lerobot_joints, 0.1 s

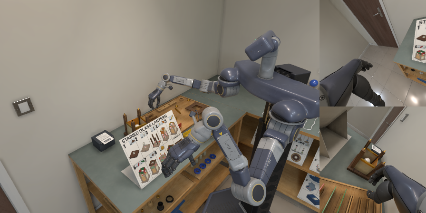R joints 88 70 -68 60 91 -73 -52, 443 -592 176, 3 1 -100, 96 27 4, 20, tips 15 29 125, 23 64 126, 6 65 126, -9 40 66, -21 39 60. L joints 28 69 -32 98 36 -115 25, 535 209 362, 0 0 -100, -100 0 0, 96, tips 15 12 123, 21 -106 124, 4 -106 125, -13 -107 122, -28 -104 102. Torso joints 579. Base. Camera 733 759 963, -20 -84 -49, -96 26 -4
{"right_j1.pos": 87.8, "right_j2.pos": 69.8, "right_j3.pos": -67.6, "right_j4.pos": 60.3, "right_j5.pos": 91.4, "right_j6.pos": -72.6, "right_j7.pos": -51.8, "right_grip.pos": 21, "right_thumb_x.pos": 14.7, "right_thumb_y.pos": 29.2, "right_thumb_z.pos": 124.8, "right_index_x.pos": 23.4, "right_index_y.pos": 64.1, "right_index_z.pos": 125.8, "right_middle_x.pos": 6.2, "right_middle_y.pos": 64.6, "right_middle_z.pos": 125.7, "right_ring_x.pos": -9.5, "right_ring_y.pos": 40.5, "right_ring_z.pos": 65.9, "right_little_x.pos": -21.0, "right_little_y.pos": 39.0, "right_little_z.pos": 59.7, "left_j1.pos": 27.9, "left_j2.pos": 68.7, "left_j3.pos": -31.8, "left_j4.pos": 98.0, "left_j5.pos": 35.9, "left_j6.pos": -115.3, "left_j7.pos": 24.8, "left_grip.pos": 100, "left_thumb_x.pos": 15.0, "left_thumb_y.pos": 12.0, "left_thumb_z.pos": 123.1, "left_index_x.pos": 21.1, "left_index_y.pos": -105.7, "left_index_z.pos": 124.2, "left_middle_x.pos": 4.0, "left_middle_y.pos": -106.2, "left_middle_z.pos": 125.3, "left_ring_x.pos": -12.5, "left_ring_y.pos": -106.9, "left_ring_z.pos": 121.6, "left_little_x.pos": -28.1, "left_little_y.pos": -104.4, "left_little_z.pos": 102.2, "t1.pos": 579.2, "forward.pos": 0.0, "left.pos": 0.0, "turn_left.pos": 0.0}

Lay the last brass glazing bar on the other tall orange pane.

{"right_j1.pos": 93.9, "right_j2.pos": 68.5, "right_j3.pos": -67.4, "right_j4.pos": 59.0, "right_j5.pos": 92.0, "right_j6.pos": -75.2, "right_j7.pos": -57.3, "right_grip.pos": 21, "right_thumb_x.pos": 14.8, "right_thumb_y.pos": 29.2, "right_thumb_z.pos": 124.8, "right_index_x.pos": 23.4, "right_index_y.pos": 64.2, "right_index_z.pos": 125.8, "right_middle_x.pos": 6.2, "right_middle_y.pos": 64.2, "right_middle_z.pos": 125.7, "right_ring_x.pos": -9.5, "right_ring_y.pos": 40.5, "right_ring_z.pos": 65.8, "right_little_x.pos": -20.8, "right_little_y.pos": 39.0, "right_little_z.pos": 59.8, "left_j1.pos": 27.8, "left_j2.pos": 68.8, "left_j3.pos": -31.8, "left_j4.pos": 97.9, "left_j5.pos": 35.9, "left_j6.pos": -115.3, "left_j7.pos": 24.8, "left_grip.pos": 100, "left_thumb_x.pos": 15.0, "left_thumb_y.pos": 12.0, "left_thumb_z.pos": 123.1, "left_index_x.pos": 21.1, "left_index_y.pos": -105.7, "left_index_z.pos": 124.2, "left_middle_x.pos": 4.0, "left_middle_y.pos": -106.2, "left_middle_z.pos": 125.3, "left_ring_x.pos": -12.5, "left_ring_y.pos": -106.9, "left_ring_z.pos": 121.6, "left_little_x.pos": -28.1, "left_little_y.pos": -104.4, "left_little_z.pos": 102.2, "t1.pos": 578.7, "forward.pos": 0.0, "left.pos": -0.1, "turn_left.pos": 0.0}
